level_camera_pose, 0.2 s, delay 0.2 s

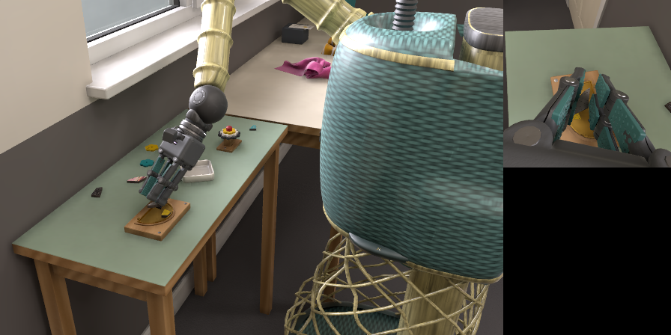R -206 597 967, -50 73 -47, -68 0 73, 18. Camera 680, 1 48 88, 100 -2 0
R449649492450573453432500573018

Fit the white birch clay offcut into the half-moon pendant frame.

R448654488451573452430500571014
